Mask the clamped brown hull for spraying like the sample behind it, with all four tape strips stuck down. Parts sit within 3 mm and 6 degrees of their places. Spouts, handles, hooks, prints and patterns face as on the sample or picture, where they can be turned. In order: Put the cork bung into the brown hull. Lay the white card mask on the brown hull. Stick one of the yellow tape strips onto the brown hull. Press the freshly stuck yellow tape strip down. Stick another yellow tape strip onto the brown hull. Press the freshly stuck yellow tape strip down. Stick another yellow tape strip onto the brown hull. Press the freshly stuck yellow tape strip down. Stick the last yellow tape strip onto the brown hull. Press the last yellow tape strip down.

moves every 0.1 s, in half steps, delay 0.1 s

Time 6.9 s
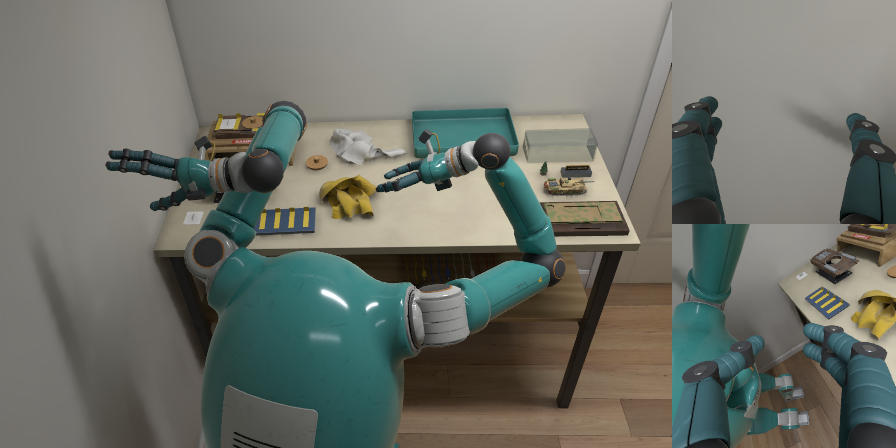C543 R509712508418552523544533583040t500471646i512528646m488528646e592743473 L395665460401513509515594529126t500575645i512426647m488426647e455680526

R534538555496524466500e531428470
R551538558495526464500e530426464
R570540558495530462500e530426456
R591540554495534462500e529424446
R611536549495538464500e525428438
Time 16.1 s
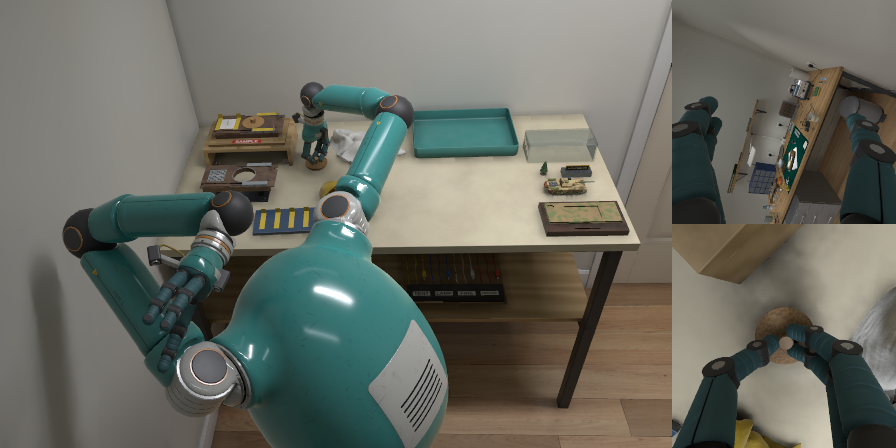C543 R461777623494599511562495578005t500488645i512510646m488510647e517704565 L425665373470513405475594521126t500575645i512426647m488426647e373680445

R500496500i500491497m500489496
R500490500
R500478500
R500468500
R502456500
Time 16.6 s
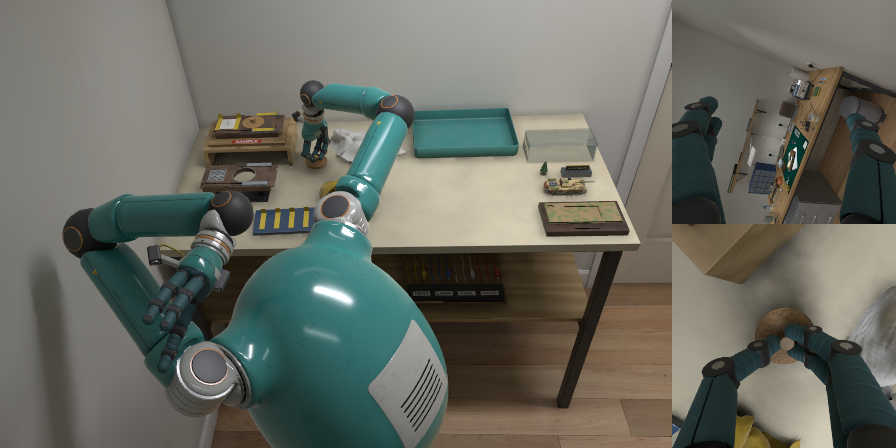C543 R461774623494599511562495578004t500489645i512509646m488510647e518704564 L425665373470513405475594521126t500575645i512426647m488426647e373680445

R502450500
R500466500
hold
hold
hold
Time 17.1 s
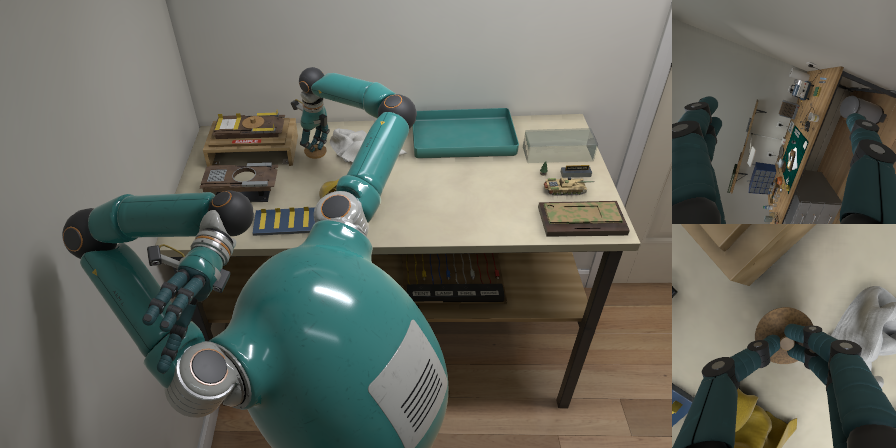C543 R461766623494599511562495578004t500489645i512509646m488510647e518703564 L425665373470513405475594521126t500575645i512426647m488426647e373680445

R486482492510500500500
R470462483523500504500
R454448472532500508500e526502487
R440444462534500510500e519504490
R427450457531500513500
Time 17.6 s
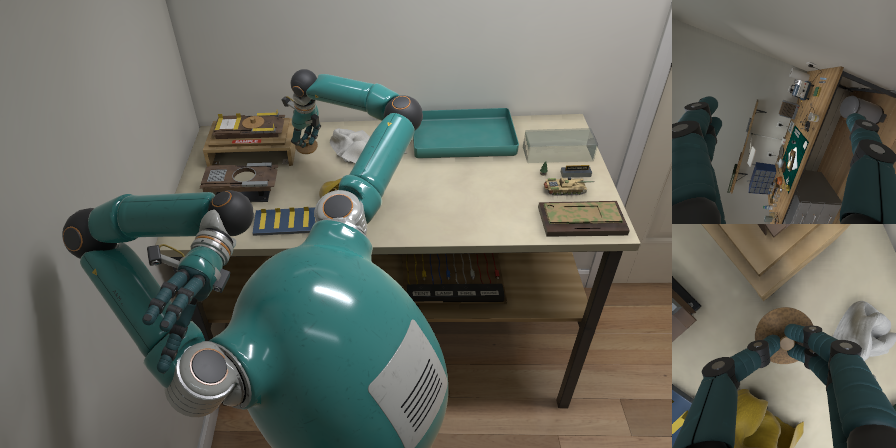C543 R452755618490594532563481576004t500489645i512509646m488510647e523703562 L425665373470513405475594521126t500575645i512426647m488426647e373680445

R421462456525498512500
R414474455514496512500
R410488455504496509500
R410496455493496505500
R410500455482496499500
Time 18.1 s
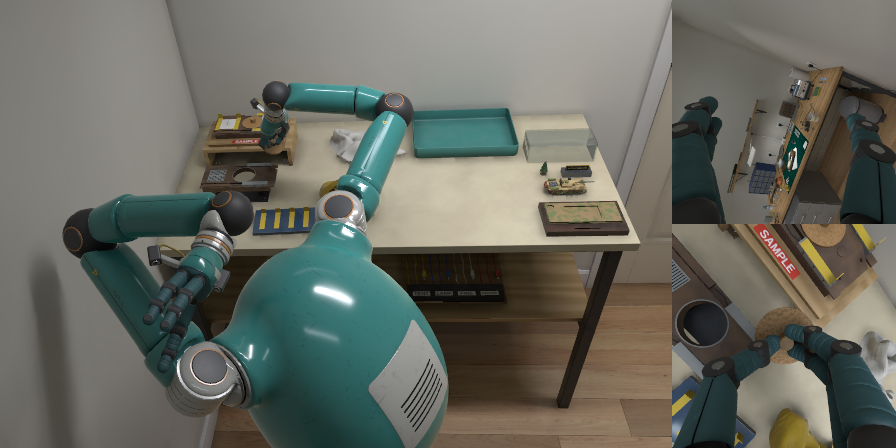C543 R428749606481589541563479575004t500489645i512509646m488510647e513702566 L425665373470513405475594521126t500575645i512426647m488426647e373680445

R411498457472496491500
R414498461467498484500e384484523
R429498468470498479500e389486514
R449498477476500480500
R475502488486500488500
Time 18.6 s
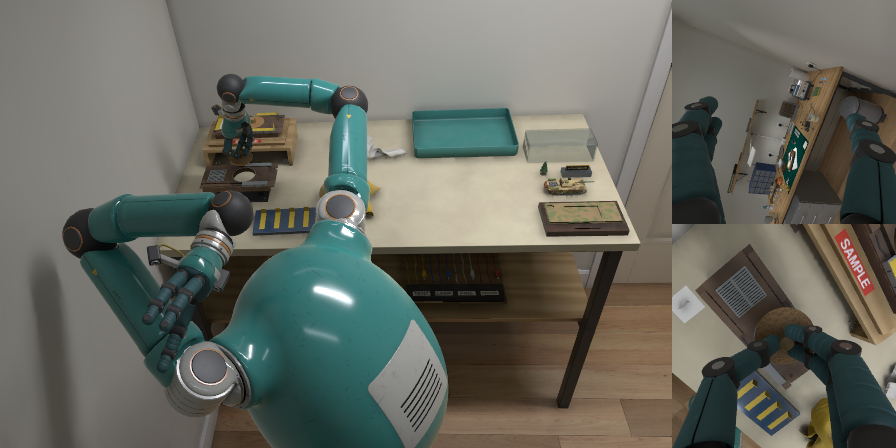C543 R408749596494599516559491580004t500489645i512509646m488510647e485700572 L424665373470513405475594521126t500575645i512426647m488426647e373680445

R493500497
R500500500
hold
R500502500i500492497m500488495
R508516497
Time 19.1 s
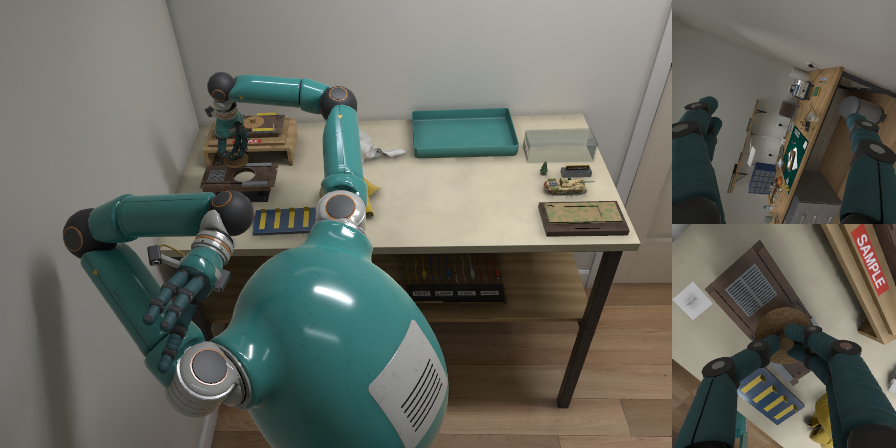C543 R407750595495599514559491580004t500489645i512509646m488510647e483700572 L425665373470513405475594521126t500575645i512426647m488426647e373680445

R515528495
R517536495
R515536495
R509532496
R504526499
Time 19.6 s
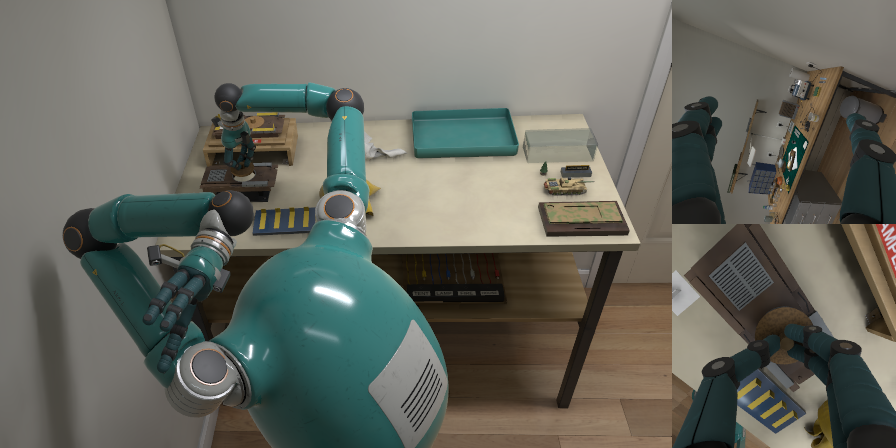C543 R411758594495599514559491580004t500489645i512509646m488510647e488702572 L425665373470513405475594521126t500575645i512426647m488426647e373680445

R502522500498500500500
R500518500
R500516500t500510496i500494497m500490495
R500522500t500511496i500493497m500489495
R502528502m500488495
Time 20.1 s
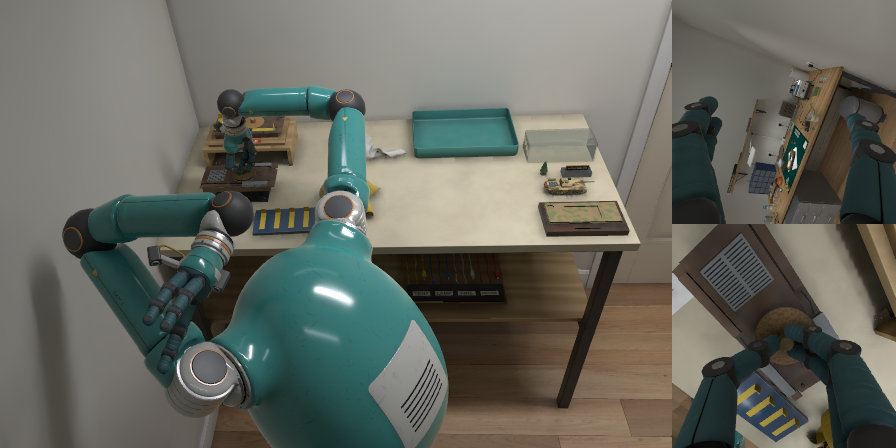C543 R411762594494599514559492580004t500489645i512508646m488510646e488703572 L425665372470513405475594521126t500575645i512426647m488426647e373680445

R502530502
R502528502t500512495i500491496m500490496
hold
hold
R502518502
R502512502
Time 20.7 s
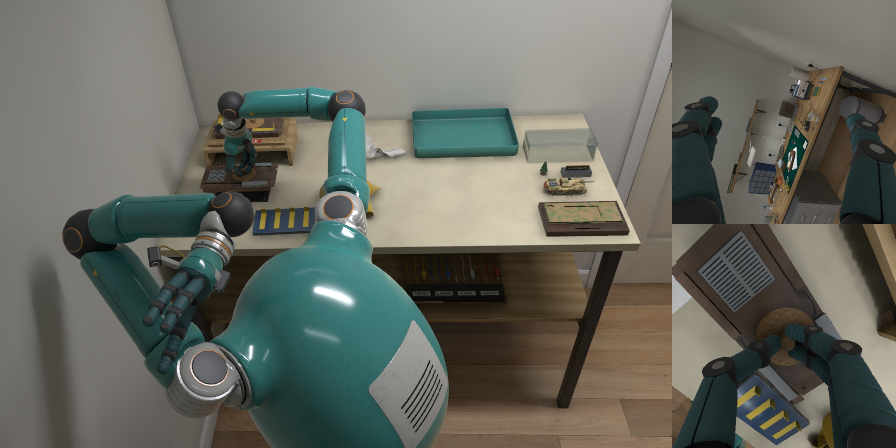C543 R411763594494599513559493580004t500490644i512509646m488511645e488703572 L425665372470513405475594521126t500575645i512426647m488426647e373680445

R502504502
R502500502
R502498502
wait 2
Rt500506497i500496498m500495498
Rt500501500i500501500m500501500
Rt500499500i500502500m500502500
Rt500497500i500503500m500503500
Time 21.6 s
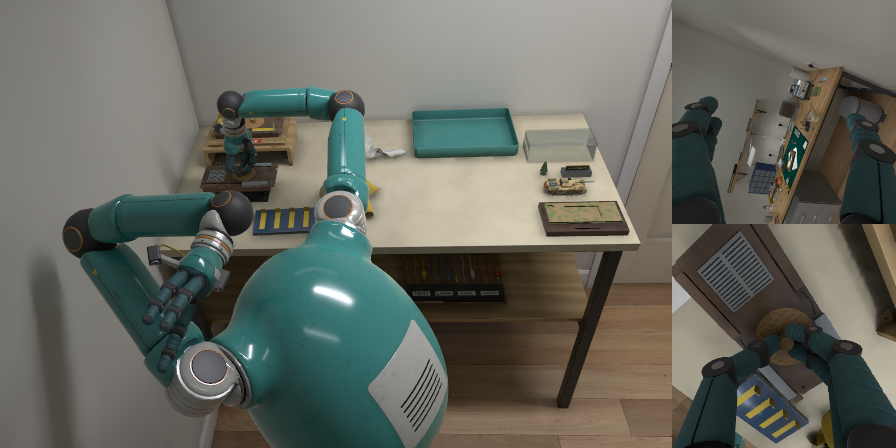C543 R411762594495599513559492580006t500488645i512510647m488512646e488703572 L425665373470513405475594521126t500575645i512426647m488426647e373680445

Rt500496500i500504500m500503500
R502500500t500492500i500510500m500508500
Rt500489500i500511500
Rt500489500i500508500m500506500
Rt500491500
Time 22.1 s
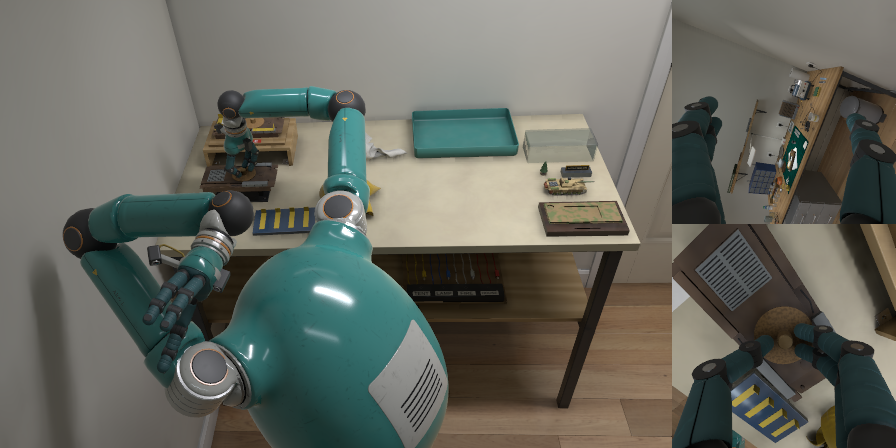C543 R411762594495599513559492580026t500477645i512521647m488520646e488703572 L425665373470513405475594521126t500575645i512426647m488426647e373680445

Rt500494501i500501500
hold
hold
R500498500t500499501
R500492500t500500501
R500484500t500502500
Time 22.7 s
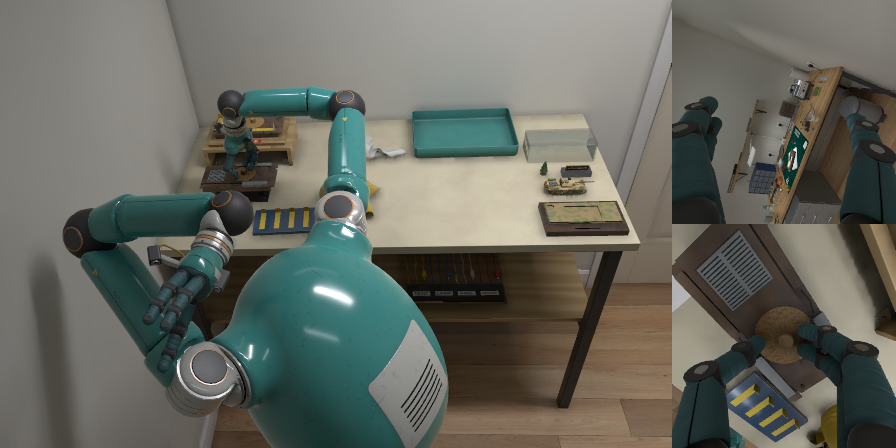C543 R411761594495599513559492580033t500472646i512522647m488521646e488703572 L425665373470513405475594521126t500575645i512426647m488426647e373680445

R500472500t500504500
R500462500t500504500
R500454500t500503500
R500460500
R500480500
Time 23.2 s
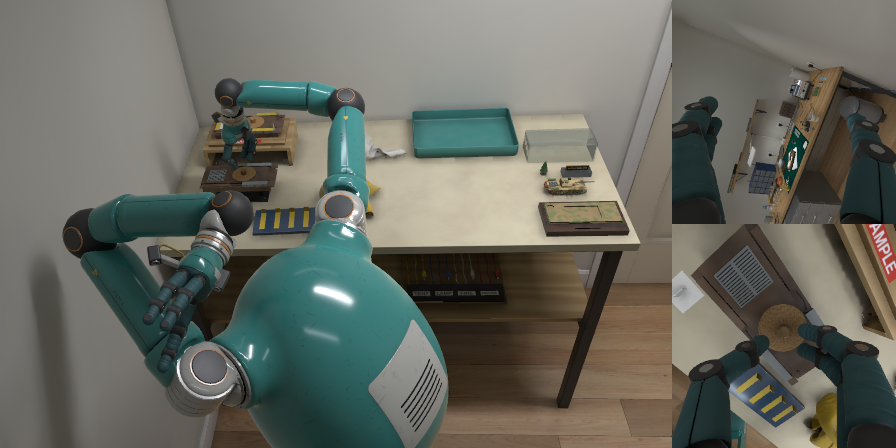C543 R411751594495599513559492580028t500476646i512522647m488521646e487701572 L425665373470513405475594521126t500575645i512426647m488426647e373680445

hold
hold
R481506485506510509500t500498500i500502500m500503501e502492498
R462510470509524517500
R444506460506540523500m500502500
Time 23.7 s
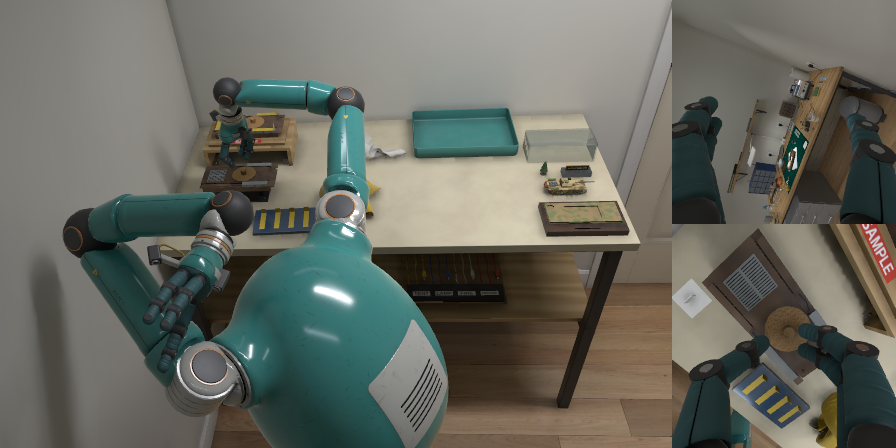C543 R407752591490598518566493575031t500475646i512523647m488523647e487700572 L425665373470513405475594521126t500575645i512426647m488426647e373680445

R430504452501554526500
R423502447492562524500
R423504449483566517500
R426518453477566508500
R429536454473560499500e408506486
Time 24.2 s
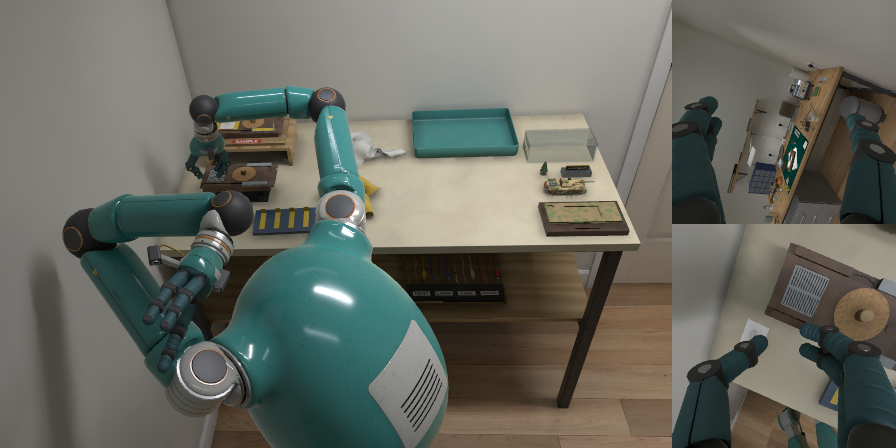C543 R387754578485597518596510527032t500475646i512524647m488524646e471700571 L425665373470513405475594521126t500575645i512426647m488426647e373680445

R434556461473550489500
R446566469476538482500
R461562477482524481500
R475546486487514486500
R489524494492506491500
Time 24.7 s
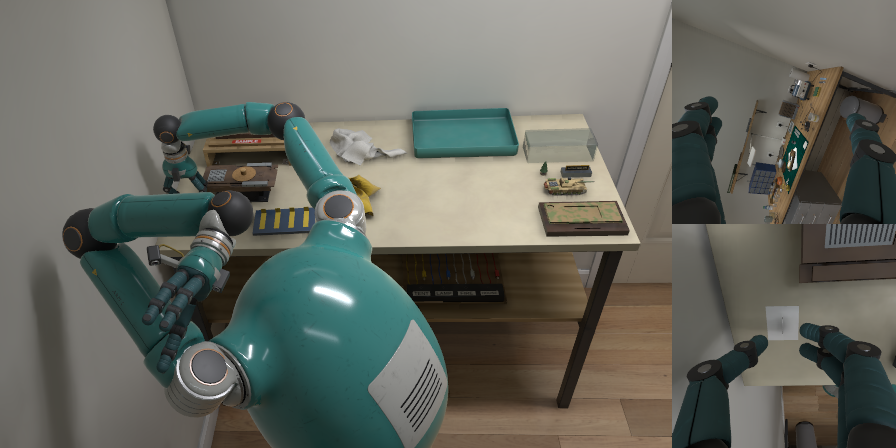C543 R374770569503600500600497493032t500475646i512524647m488524646e448706566 L425665373470513405475594521126t500575645i512426647m488426647e373680445

R498508498
hold
hold
R500508502t500505500i500496500m500496500
R502518502t500506500i500495500
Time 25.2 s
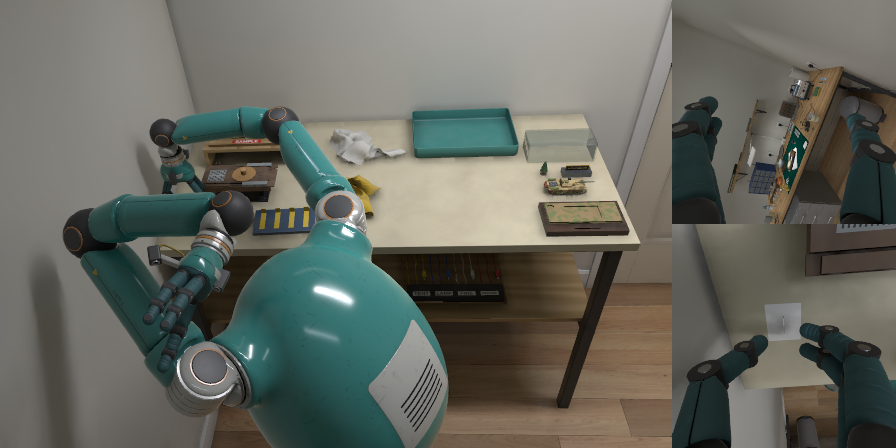C543 R374771569504600500600496494031t500475646i512523647m488523646e447707565 L425665373470513405475594521126t500575645i512426647m488426647e373680445

R502528502t500506500i500495500m500496500
R502532502t500506500i500495500m500496500
R500530502t500506500i500495500m500496500
R500526502t500506500i500495500m500496500
R500520500t500506500i500495500m500496500
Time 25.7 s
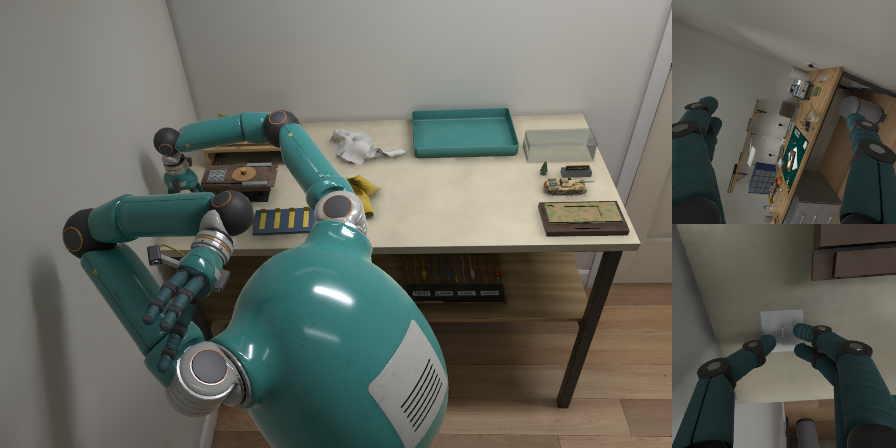C543 R375778570504600500600496494014t500485646i512516647m488517646e447711566 L425665373470513405475594521126t500575645i512426647m488426647e373680445

R500512500t500506500i500495500m500496500
R500506500t500506500i500495500m500496500
R500504500t500506500i500495500m500495500
Ri500494500m500495500
R500502500i500494500m500495500
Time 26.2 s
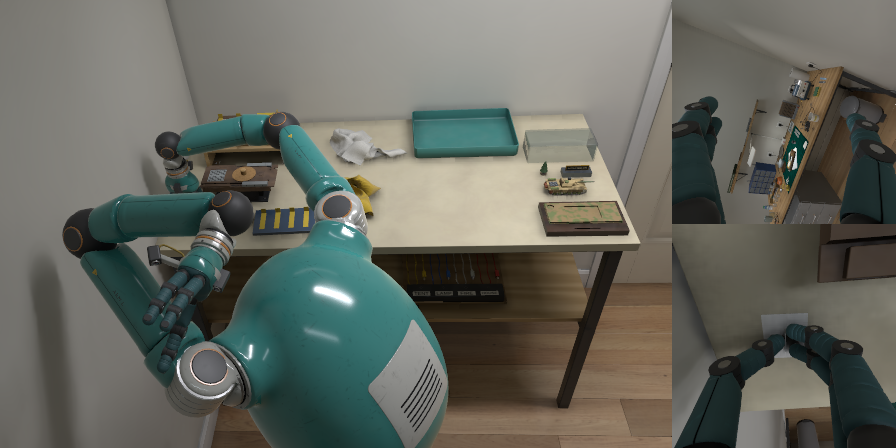C543 R375780570504600500600496494000t500493646i512510647m488511646e447712566 L425665373470513405475594521126t500575645i512426647m488426647e373680445

Ri500499499m500495500
Ri500500499m500498500
Rt500505498i500495498m500498499
Rt500509496i500492497m500496498
Rt500511494i500489496m500493496
Rt500510495i500490496
R500498500
R500486500
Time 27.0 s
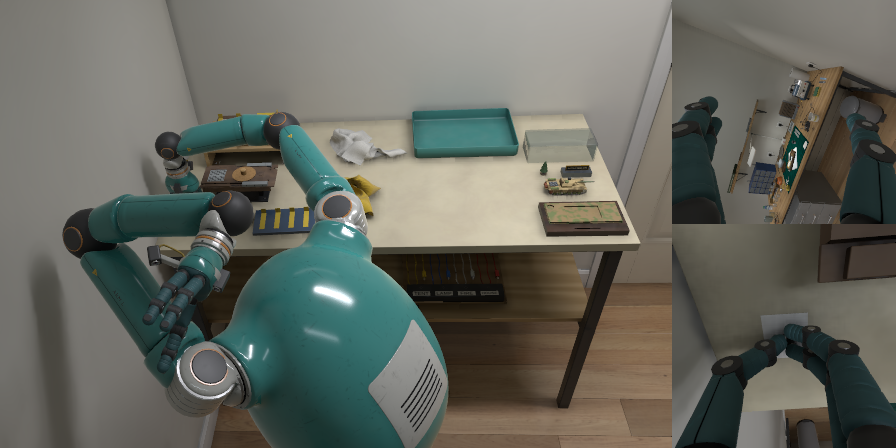C543 R375780570504600500600496494000t500495645i512508647m488509646e447712566 L425665373470513405475594521126t500575645i512426647m488426647e373680445

R500470500
R503448504502500502500
R508430509503500504500
R516416519503500506500e523458502
R522410533503500506500t500508496i500493497m500495498
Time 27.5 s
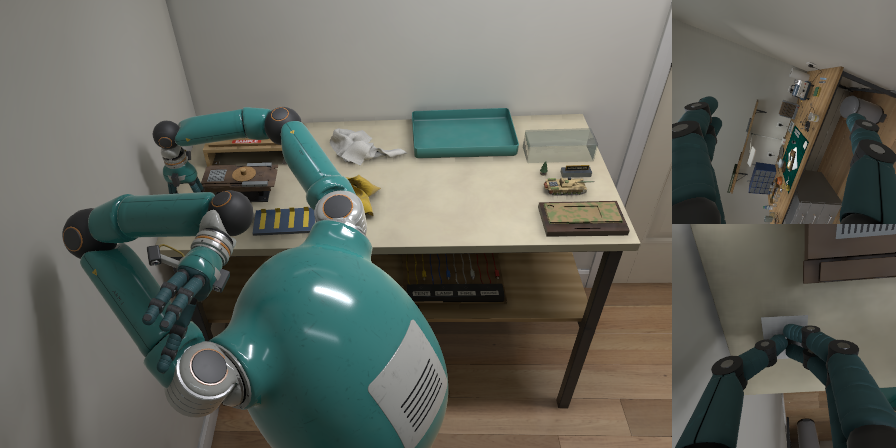C543 R376768571502600501600498494000t500495645i512507647m488508646e451705566 L425665373470513405475594521126t500575645i512426647m488426647e373680445

R531418549505500505500t500506497i500494498m500496499
R539436560505498503500
R546474573502498500500
R547506579497498496500m500495498
R539516568495500493500
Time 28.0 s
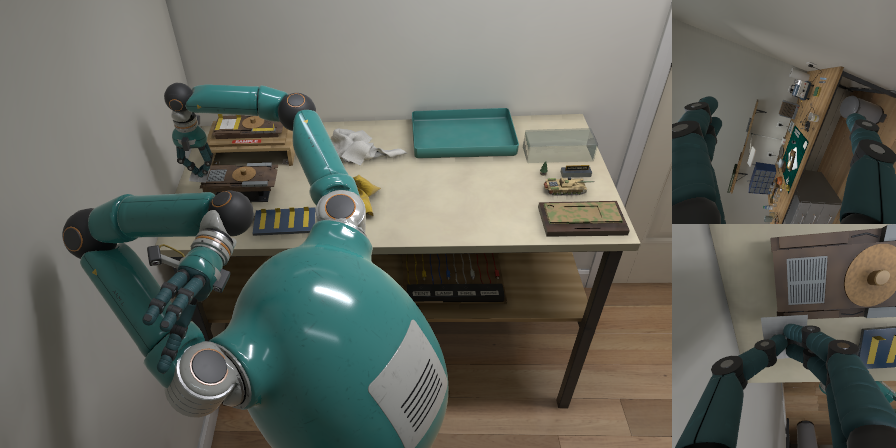C543 R386752587499600504600501495000t500495645i512508647m488509646e460701569 L425665373470513405475594521126t500575645i512426647m488426647e373680445

R527508548494500491500
R515504524
hold
R500500500500500500500
hold
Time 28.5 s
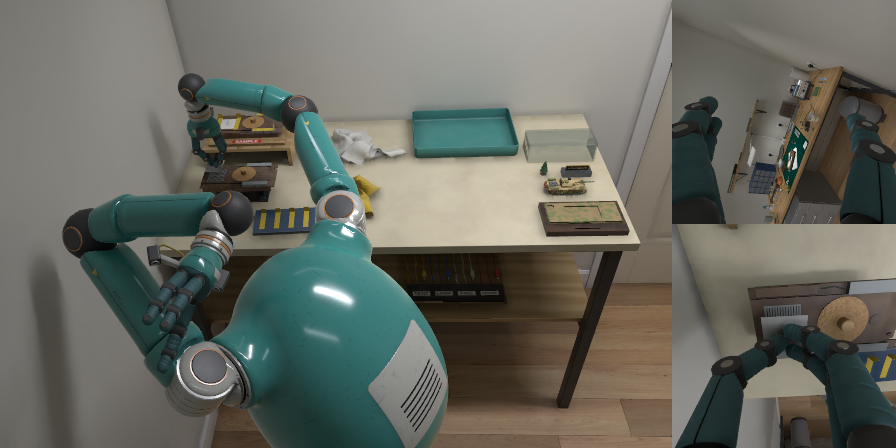C543 R391754595504600500600496495000t500495645i512508647m488509646e459703569 L425665373470513405475594521126t500575645i512426647m488426647e373680445

hold
R496514503499498496500
R495528507497496492500
R495532507497496492500
R497528507497498494500
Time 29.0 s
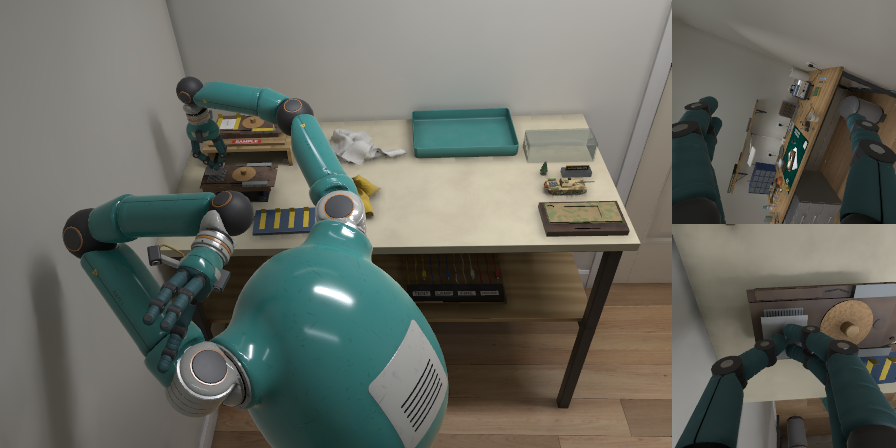C543 R390759596508600498600492497000t500495645i512508647m488509646e455705568 L425665373470513405475594521126t500575645i512426647m488426647e373680445

R499522504
R500518500
R500514500
R500510500
R500506498
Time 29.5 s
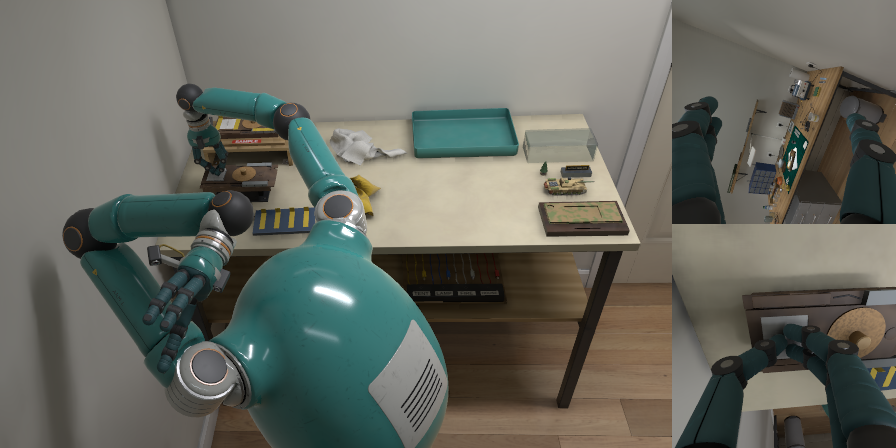C543 R390763597509600498600491497000t500495645i512508647m488509646e454707568 L425665373470513405475594521126t500575645i512426647m488426647e373680445

R502502498
R504502497t500507497i500492497m500494498
R504502497t500506497i500493497m500495498
Rt500507497
Rt500506497
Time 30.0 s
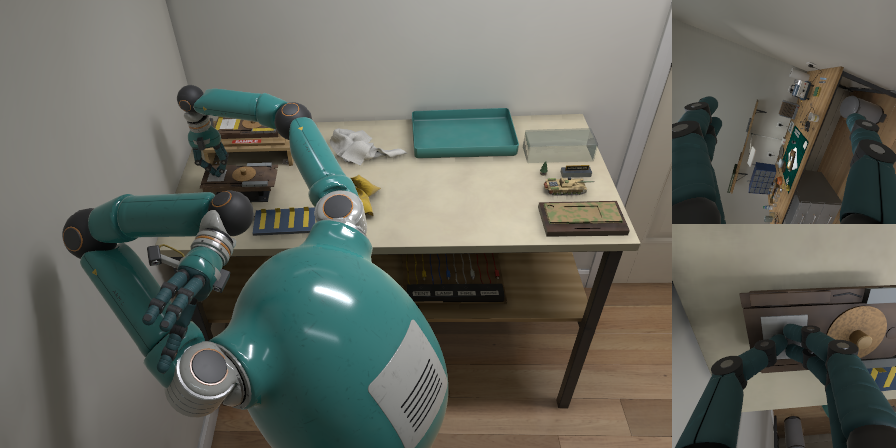C543 R391763596509600498600491497000t500494646i512508647m488509646e455707569 L425665373470513405475594521126t500575645i512426647m488426647e373680445

R500500500
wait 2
Rt500503499i500497499m500498499
Rt500501500i500500501m500500501
Rt500498500i500502500m500502500
R500500500t500497500i500503500m500503500
Rt500496499i500504499m500504499
Rt500492500i500506500m500506500
Rt500492500m500503500
Ri500503500
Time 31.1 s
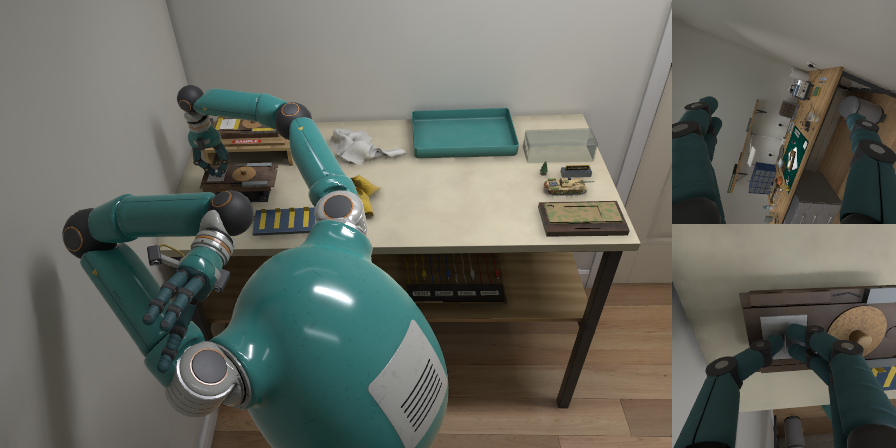C543 R391763596509600498600491497008t500488645i512513647m488514646e455707569 L425665373470513405475594521126t500575645i512426647m488426647e373680445

hold
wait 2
Rt500499501
R500496500
R500492500
R500488500
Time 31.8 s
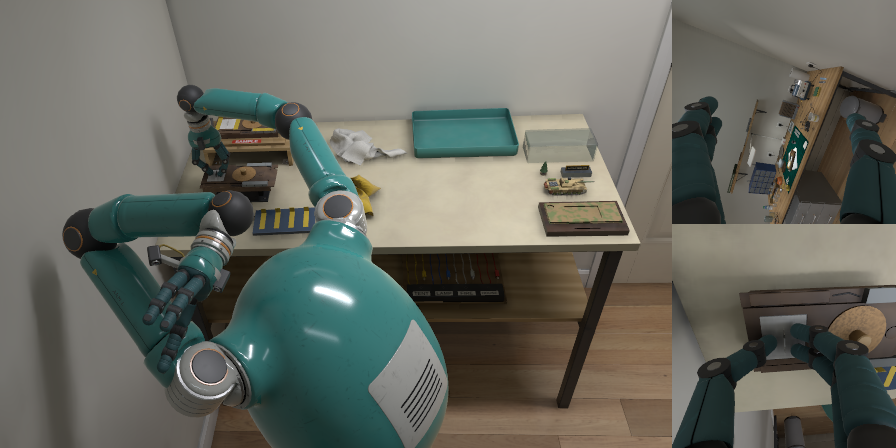C543 R391763596509600498600491497014t500484646i512515647m488514646e455707568 L425665373470513405475594521126t500575645i512426647m488426647e373680445

R500482500t500501500
R500474500
R500468500
R500466500
R500468498
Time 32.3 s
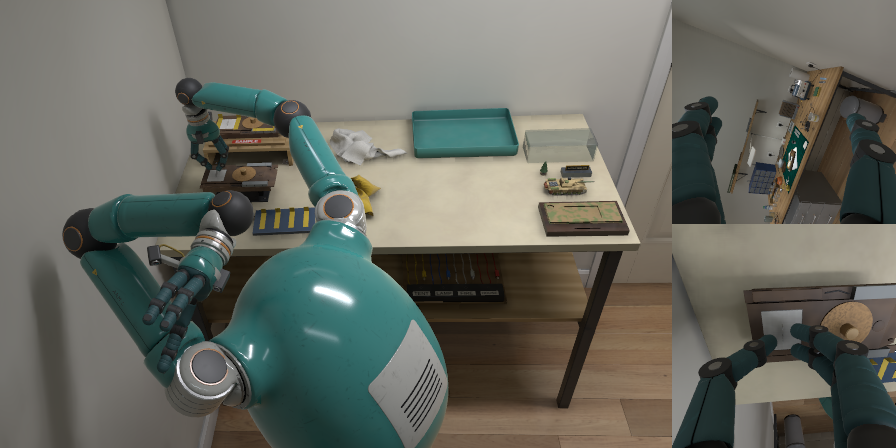C543 R391756596509600498600491497013t500484646i512515647m488514646e454704568 L425665373470513405475594521126t500575645i512426647m488426647e373680445

R500476500
R500488500
hold
hold
hold
R511500492508514511500t500492500i500507500m500508501e549488513
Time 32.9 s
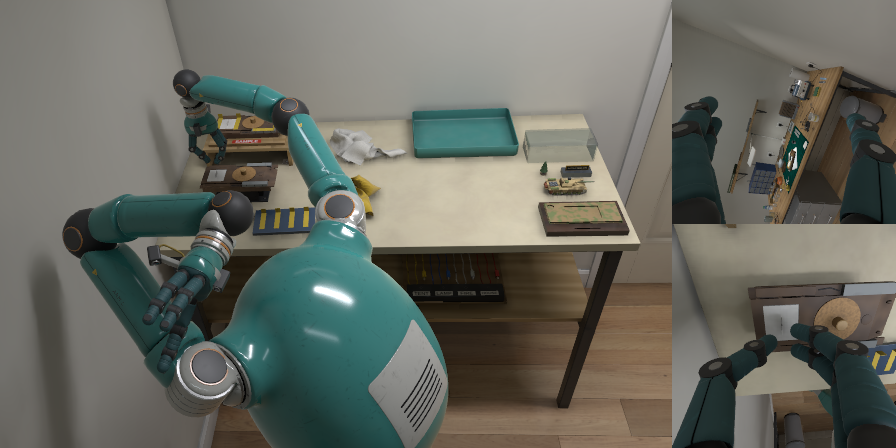C543 R391752596509600498600491497013t500484646i512515647m488514646e454703567 L425665373470513405475594521126t500575645i512426647m488426647e373680445

R525500481514532522500e596484525
R538500473516550530500e616484523
R539500470512562532500m500503500
R537502469505568530500
R535500469499570529500
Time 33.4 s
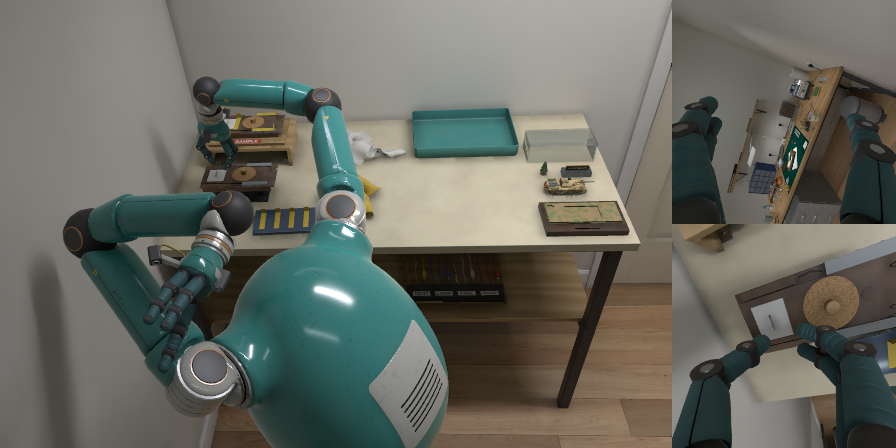C543 R398752591488599511590516459028t500477646i512521647m488522647e481699572 L425665373470513405475594521126t500575645i512426647m488426647e373680445

R533502471495572525500
R534502473488572523500
R532502474484572521500
R532500474482572522500
R532502476479572520500
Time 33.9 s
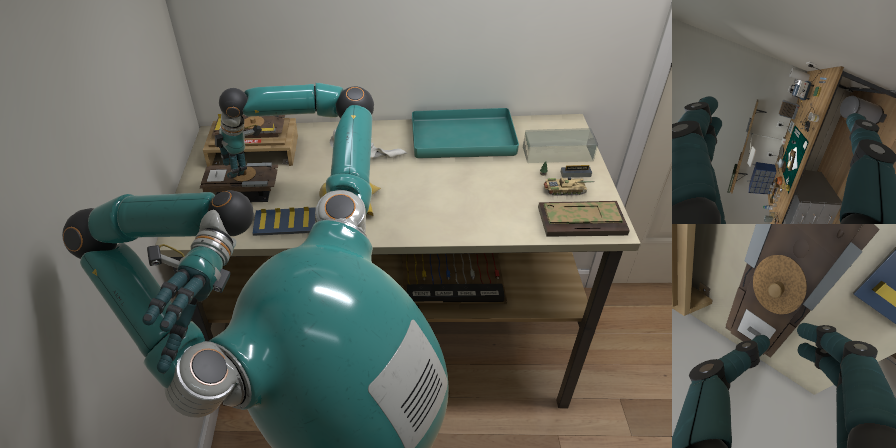C543 R407752583476596517539526412028t500477646i512522647m488522647e497700570 L425665373470513405475594521126t500575645i512426647m488426647e373680445

R530504476477572517500
R530506476472570515500
R530510476470570514500
R534518475468570512500
R536524475465570510500
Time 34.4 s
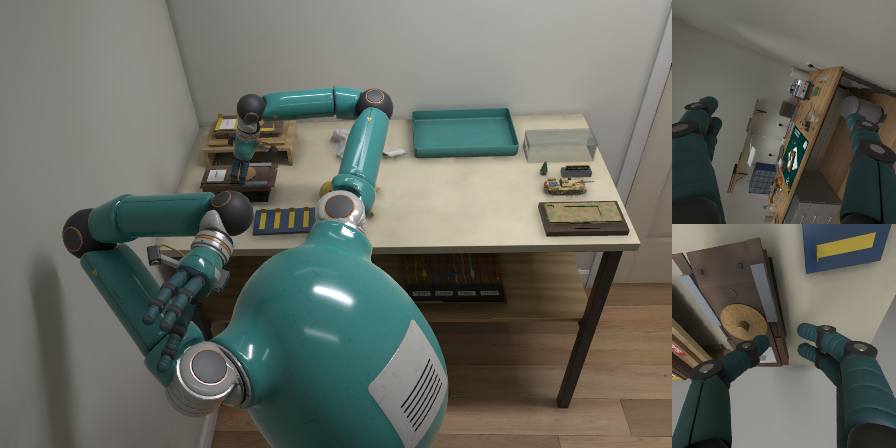C543 R415754576472595513472505404028t500477646i512522647m488522647e508702568 L425665373470513405475594521126t500575645i512426647m488426647e373680445

R538536473462568513500
R538546473462564515500
R534548475468550514500
R527542481478536512500e543508480
R514526489487518508500e526510489
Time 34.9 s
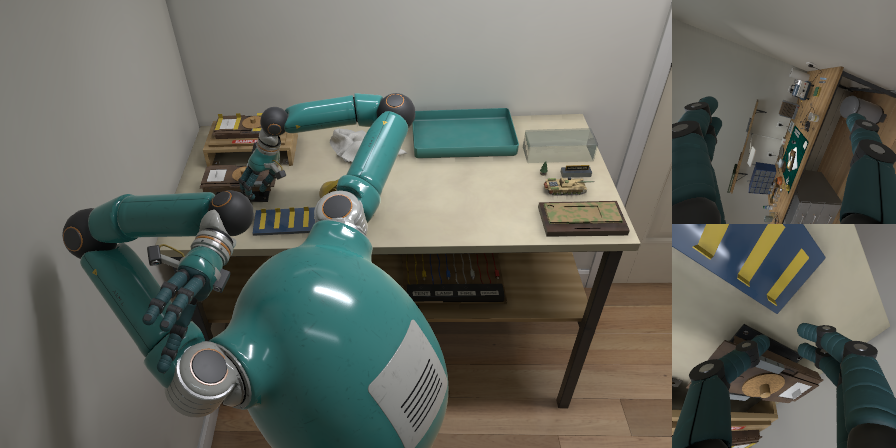C543 R425765569465594501427473437028t500477646i512522647m488522647e521703562 L425665373470513405475594521126t500575645i512426647m488426647e373680445

hold
R500502500500500500500
hold
hold
R500508500t500505500i500495500m500495500
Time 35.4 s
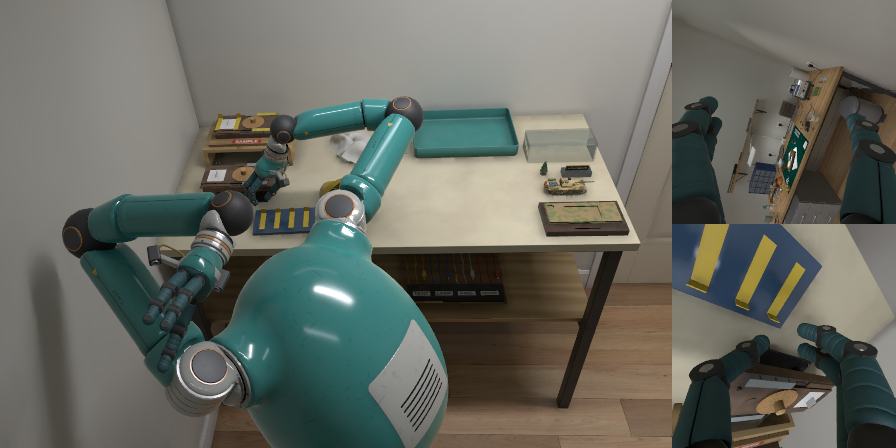C543 R426767568462593500424469442028t500477646i512522647m488522647e522704562 L425665373470513405475594521126t500575645i512426647m488426647e373680445

R500518502t500506500i500494500
R500526502t500506500i500494500m500495500
R500528502t500506500i500494500m500494500
R502528502t500506500i500494500m500494500
R502526500t500506500i500494500m500494500
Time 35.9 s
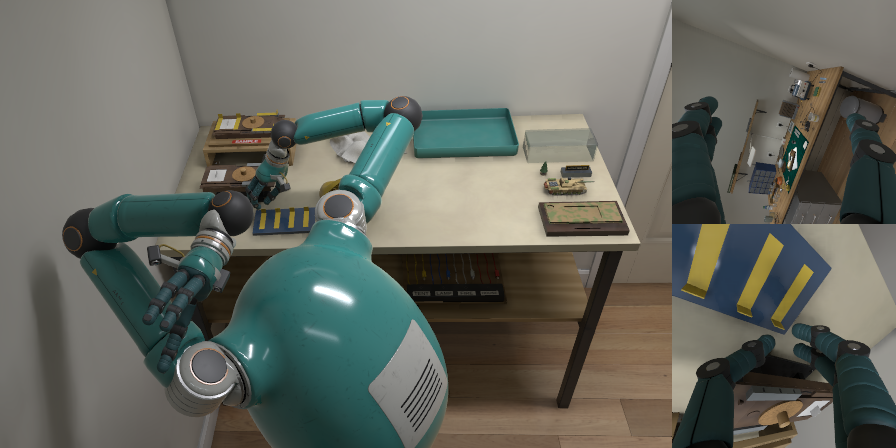C543 R426773568462593500425469442014t500484646i512515647m488515647e521704562 L425665373470513405475594521126t500575645i512426647m488426647e373679445

R500520500t500506500i500494500m500494500
R500512500t500506500i500494500m500494500
R500506500t500506500i500494500m500494500
R500504500t500501499i500498499m500499499
R500504500t500503498i500496498m500497498
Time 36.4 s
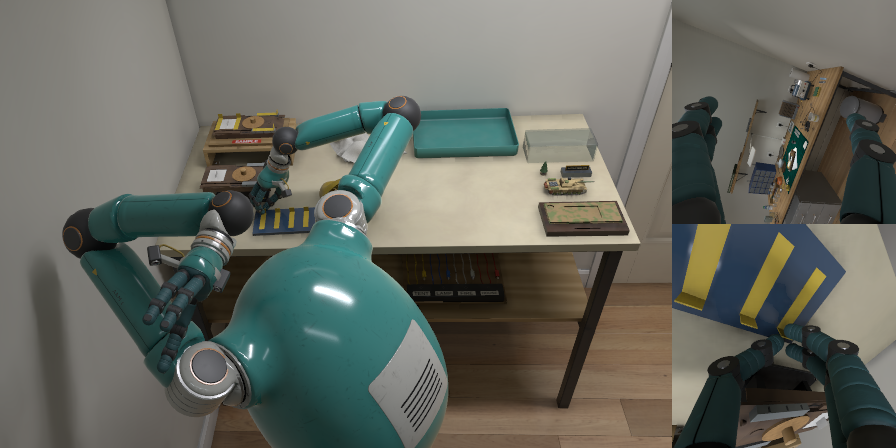C543 R426776568462593500425469442000t500493646i512507648m488507647e521704563 L425665373470513405475594521126t500575645i512426647m488426647e373679445

Rt500508496i500492496m500494497
Rt500513493i500488494m500490495
Rt500507496i500492496m500494497
R500498500t500503498i500495498m500498499
R500496500
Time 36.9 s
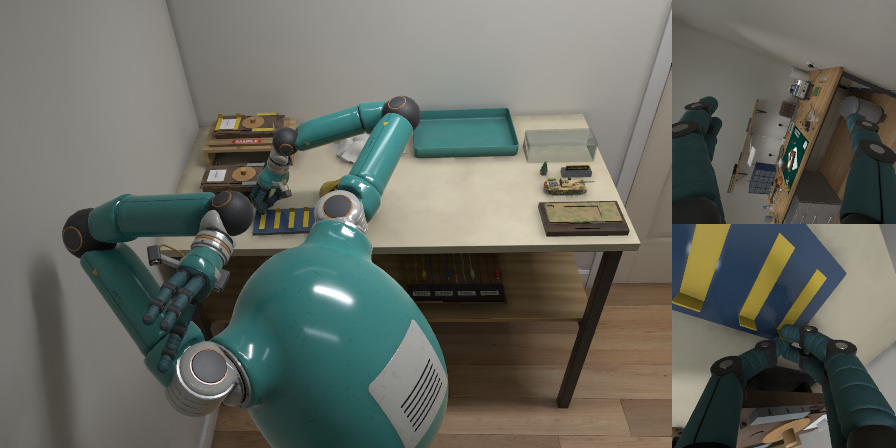C543 R426777568462593500425469442000t500496643i512505646m488504645e521704563 L425665373470513405475594521126t500575645i512426647m488426647e373679445

R500494500t500503499
R500490498
R499480494
R501472492
R501468484t500505498m500497499
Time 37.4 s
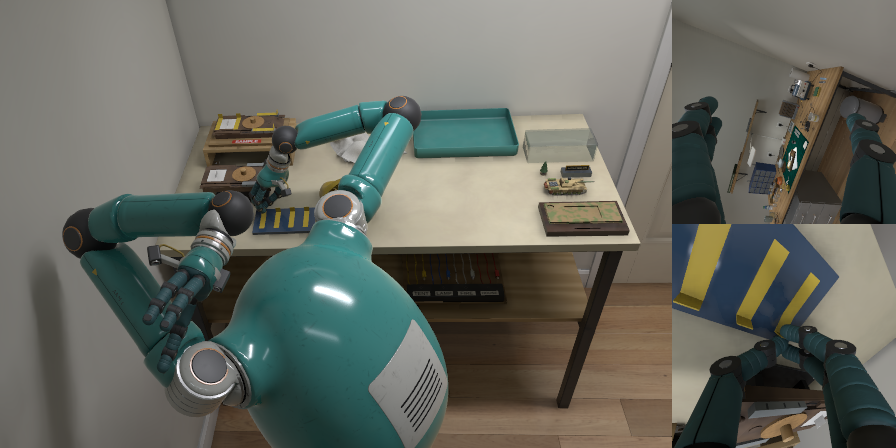C543 R426774568462593500424469442000t500496644i512504646m488504645e522704562 L425665373470513405475594521126t500575645i512426647m488426647e373679445

R502468475t500506498i500495498m500496499
R500468476
R500474480t500506497i500494497
R500486490t500506497i500493497m500495498
Rt500507497i500492497
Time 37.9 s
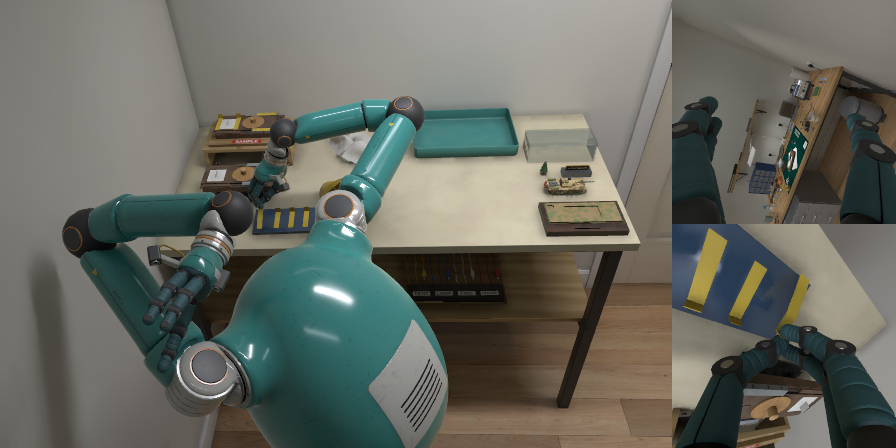C543 R426766562463593500424470442000t500497644i512504646m488504645e523703561 L425665373470513405475594521126t500575645i512426647m488426647e373679445

Rm500494498
hold
R498496500t500508496i500491496m500494497
R489478508503500495500t500509496m500493497
R477458520507502493500t500509495
